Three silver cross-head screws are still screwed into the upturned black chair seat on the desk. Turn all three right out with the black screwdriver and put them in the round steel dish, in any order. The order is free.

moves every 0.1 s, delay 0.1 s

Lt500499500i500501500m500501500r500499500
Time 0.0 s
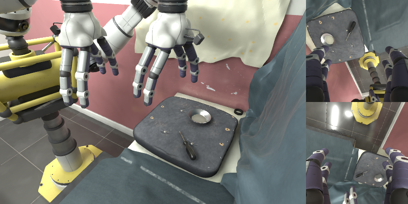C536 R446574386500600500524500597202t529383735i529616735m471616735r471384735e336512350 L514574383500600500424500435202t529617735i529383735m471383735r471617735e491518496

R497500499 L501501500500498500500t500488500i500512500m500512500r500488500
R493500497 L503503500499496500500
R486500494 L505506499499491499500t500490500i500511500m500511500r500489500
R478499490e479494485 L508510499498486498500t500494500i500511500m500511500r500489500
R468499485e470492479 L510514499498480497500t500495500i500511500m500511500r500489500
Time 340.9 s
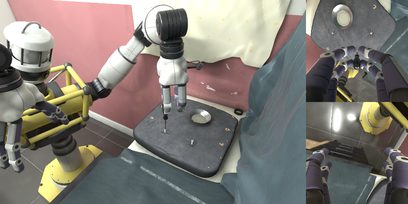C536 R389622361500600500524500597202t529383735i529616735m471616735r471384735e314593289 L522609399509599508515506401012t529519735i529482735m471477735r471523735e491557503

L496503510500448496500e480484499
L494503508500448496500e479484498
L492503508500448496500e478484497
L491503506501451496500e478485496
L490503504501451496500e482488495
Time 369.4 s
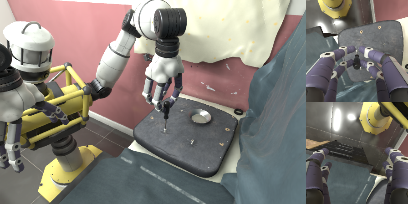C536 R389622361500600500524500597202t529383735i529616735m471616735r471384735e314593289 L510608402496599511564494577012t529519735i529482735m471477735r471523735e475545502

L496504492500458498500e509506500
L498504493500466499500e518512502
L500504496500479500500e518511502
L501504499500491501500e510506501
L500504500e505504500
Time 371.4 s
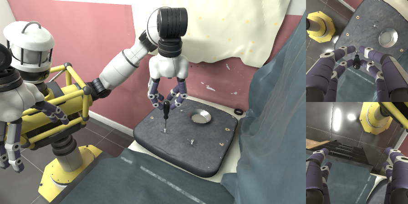C536 R389621361500600500524500597202t529383735i529616735m471616735r471384735e314593289 L516607405501599515600500495012t529519735i529482735m471477735r471523735e498564502

L509500496501545502500e504505498
L509501495501545502500e506507498
L508501494500546502500e507508499
L507501492500548502500e508509498
L506501491500548502500e510511497
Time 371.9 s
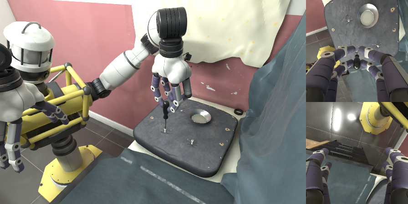C536 R390622361500600500524500597202t529383735i529616735m471616735r471384735e314593289 L521608402508599511552505415012t529519735i529482735m471477735r471523735e502569501

L504501489501548503500e509511495
L502501489501549503500e509511495
L499501489500548503500e509512497
L497501490500548503500e509512497
L496501490500548503500e509512496
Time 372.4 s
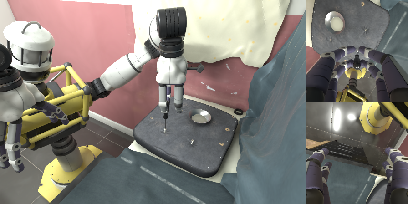C536 R390622361500600500524500597202t529383735i529616735m471616735r471384735e314593289 L522608396509600504462507408012t529519735i529482735m471477735r471523735e507575498

L494501491500549503500e508511496
L492501493500548503500e507510495
L491501494500548503500e505508497
L490501495501548503500e503505497
L489500497501549503500e501502499
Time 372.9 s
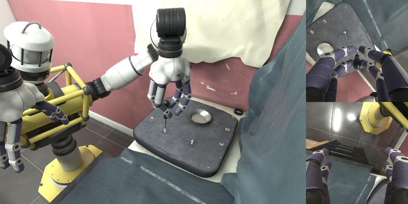C536 R390622361500600500524500597202t529383735i529616735m471616735r471384735e314593289 L518608392504600499406504467012t529519735i529482735m471477735r471523735e510580497

L489500499501549504500e500500500
L489500502501548504500e499499501
L490500504501547504500e498497502
L491500505500546503500e497495503
L493501505500538503500e496494503
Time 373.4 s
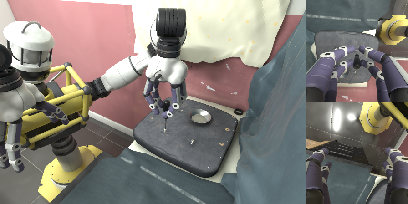C536 R390622361500600500524500597202t529383735i529616735m471616735r471384735e314593289 L512608392497600500417497556012t529519735i529482735m471477735r471523735e510579497

L495501505501529502500e496494503
L499503501501507501500e496495503
L503504497500482499500
L507504495500463498500
L510504494499453498500e493489507
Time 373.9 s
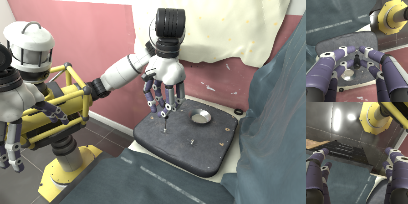C536 R389622361500600500524500597202t529383735i529616735m471616735r471384735e314593289 L511609393496600501426497567012t529519735i529482735m471477735r471523735e508576498

L512504495499448497500e490486509
L512504497498448497500e491488509
L512504499498447496500e490488509
L512503502498448496500e490488509
L512503504498448496500e490487509
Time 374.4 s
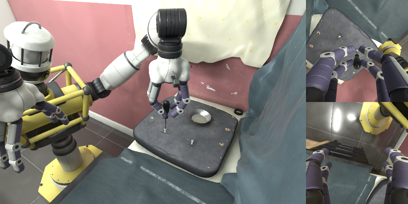C536 R390622361500600500524500597202t529383735i529616735m471616735r471384735e314593289 L517609391503600500402503478012t529519735i529482735m471477735r471523735e502569500

L512503507498448496500e488486509
L510503508498447496500e487486508
L507503509499449495500e486486507
L506503511499448495500e485485505
L504503511499449495500e484485505
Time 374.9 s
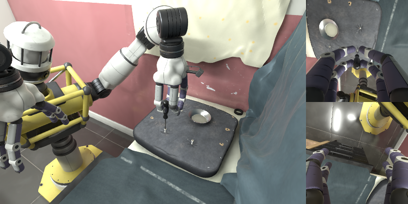C536 R389622361500600500524500597202t529383735i529616735m471616735r471384735e314593289 L522608396508600505472507404012t529519735i529482735m471477735r471523735e493559503

L502503512499447495500e482484504
L499503512500447495500e481484502
L497503511500447495500e480483500
L495503509500449496500e480484499
L493503509500448496500e478484497
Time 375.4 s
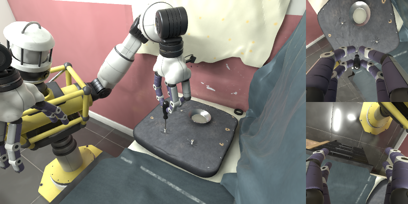C536 R389622361500600500524500597202t529383735i529616735m471616735r471384735e314593289 L521608402507599511558505418012t529519735i529482735m471477735r471523735e485552503

L492503507501449496500e477484496
L491504505501451496500e481487495
L491504503501452496500e489493497
L490504501501452496500e496498498
L490504499501451497500e500501498
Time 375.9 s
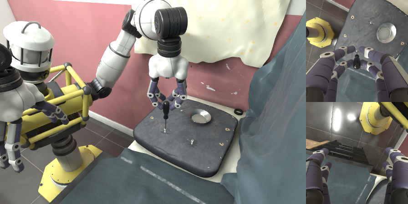C536 R389622361500600500524500597202t529383735i529616735m471616735r471384735e314593289 L515608405501599514600498507012t529519735i529482735m471477735r471523735e475545502

L490504498500452497500e502502498
L492504496500453498500e502502499
L492504494500453498500e502501498
L493504492501452498500e503501497
L495504491501452498500e503502497
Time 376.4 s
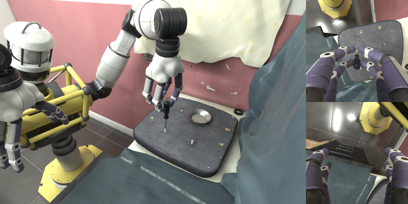C536 R389621361500600500524500597202t529383735i529616735m471616735r471384735e314593289 L510608402496599511564494576012t529519735i529482735m471477735r471523735e475545503

L497505491500458498500e509506500
L498504493500465499500e518512503
L500504496500478500500e518512503
hold
L500504500500498501500
